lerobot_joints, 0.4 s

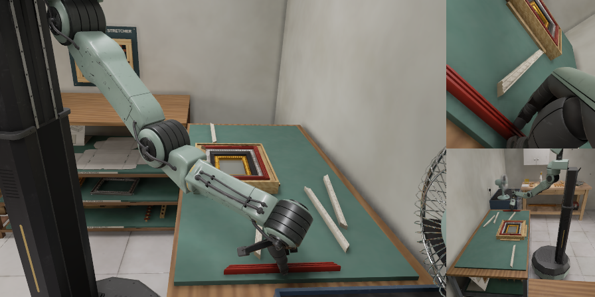R joints 31 46 40 39 -101 -133, 660 -204 38, 25 8 -97, -17 99 4, 2, tips 19 40 148, 22 71 150, 8 52 86, -13 48 76. Torso joints 701. Base. Camera 570 -830 614, -10 91 -40, 99 13 4
{"j1.pos": 31.2, "j2.pos": 46.1, "j3.pos": 39.8, "j4.pos": 38.6, "j5.pos": -101.5, "j6.pos": -133.0, "grip.pos": 2, "thumb_x.pos": 19.5, "thumb_y.pos": 40.1, "thumb_z.pos": 148.4, "index_x.pos": 22.0, "index_y.pos": 71.3, "index_z.pos": 150.0, "middle_x.pos": 8.1, "middle_y.pos": 51.6, "middle_z.pos": 86.0, "ring_x.pos": -13.3, "ring_y.pos": 48.4, "ring_z.pos": 75.7, "t1.pos": 701.5, "forward.pos": 0.0, "left.pos": 0.0, "turn_left.pos": 0.0}

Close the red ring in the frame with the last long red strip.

{"j1.pos": 31.2, "j2.pos": 46.1, "j3.pos": 39.9, "j4.pos": 38.6, "j5.pos": -101.5, "j6.pos": -133.0, "grip.pos": 0, "thumb_x.pos": 21.5, "thumb_y.pos": 57.3, "thumb_z.pos": 142.7, "index_x.pos": 24.5, "index_y.pos": 55.0, "index_z.pos": 144.3, "middle_x.pos": 8.2, "middle_y.pos": 51.9, "middle_z.pos": 80.6, "ring_x.pos": -13.3, "ring_y.pos": 49.0, "ring_z.pos": 71.6, "t1.pos": 701.5, "forward.pos": -0.2, "left.pos": 0.0, "turn_left.pos": 0.0}
